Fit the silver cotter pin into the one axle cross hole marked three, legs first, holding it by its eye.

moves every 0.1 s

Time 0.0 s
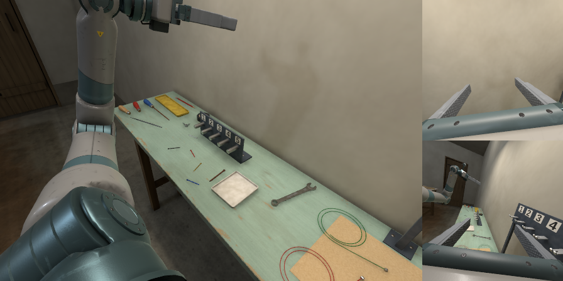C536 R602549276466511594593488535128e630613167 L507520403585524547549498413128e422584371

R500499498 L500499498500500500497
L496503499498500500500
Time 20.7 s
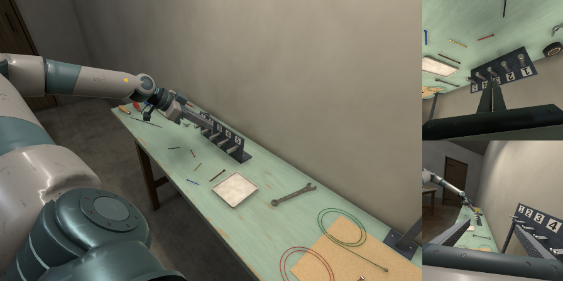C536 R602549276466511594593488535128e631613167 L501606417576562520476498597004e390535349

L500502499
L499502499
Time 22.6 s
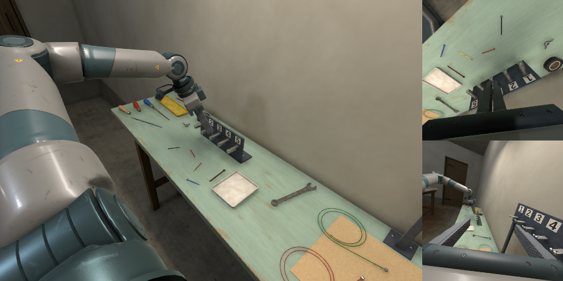C536 R602549276467511594593488535128e631613167 L500611416537592510477498597004e405534362

L499499499497500511500e514535517
L499500499497500508500
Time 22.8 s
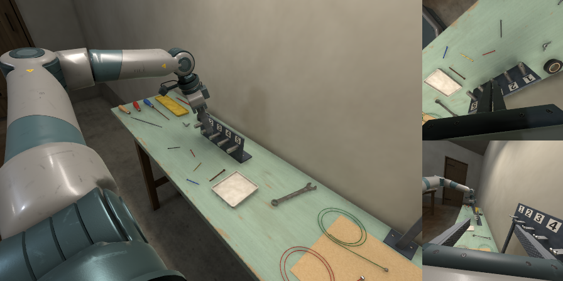C536 R602549275467511594593488535128e631613167 L500611416531595508477499597004e407541365

L498500499498500507500
L499500498498500507500
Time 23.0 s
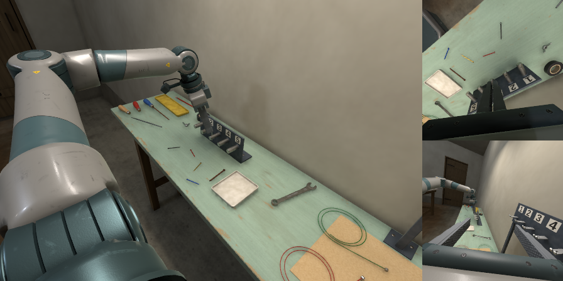C536 R602549275467511594593488535128e631613167 L500611416526596507477499597004e409542367

L500499498499500507500
L500499498499500507500
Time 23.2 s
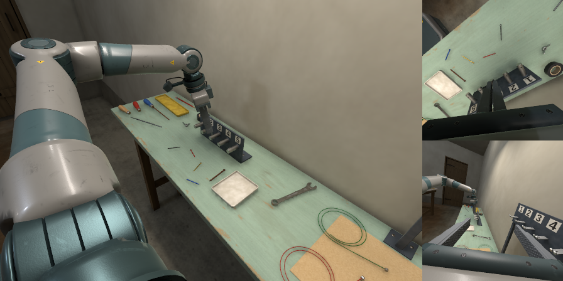C536 R602549275467511594593488535128e631613167 L500611416523597506477499597004e412537368

L500500498498500508500e526465506
L500504498497500510500
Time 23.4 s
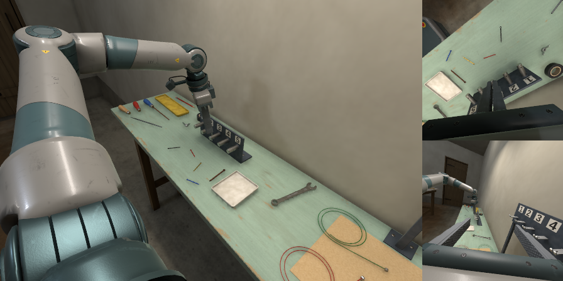C536 R602549275467511594593488535128e631613167 L500612416517598504477499597004e416531368

L500508498498500509500
L500511498499500506500
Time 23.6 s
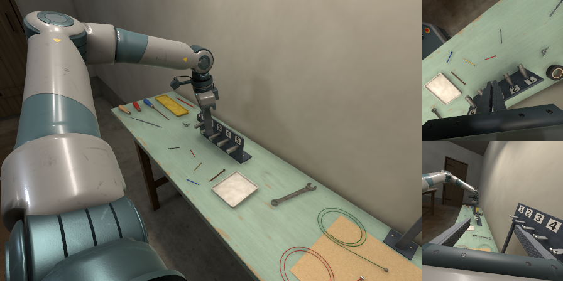C536 R602549275467511594593488535128e630613167 L500614416510599503477499597004e422525370

L500510499
L500508499
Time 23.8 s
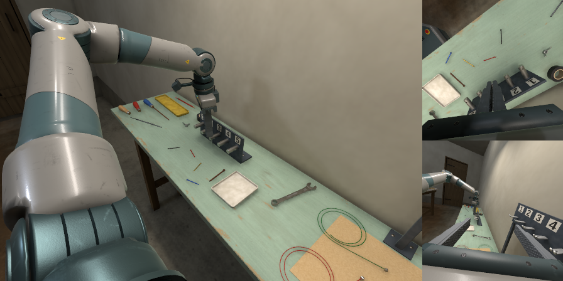C536 R602549275467511594593488535128e630613167 L500616416509600503477499597004e424524370

L500505499
hold
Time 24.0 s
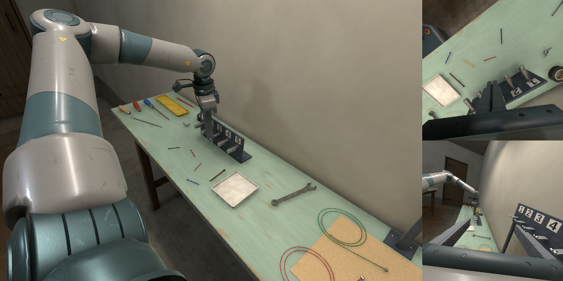C536 R602549275467511594593488535128e631613167 L500616417510599503477499597004e425525371

hold
hold
hold
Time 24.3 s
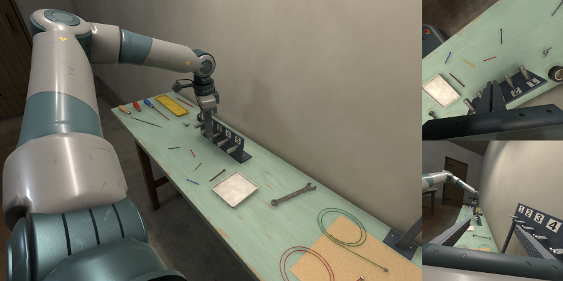C536 R602549276467511594593488535128e631613167 L500616417509600503477499597004e425525371

L499500499500500500518
L499498499500500500526
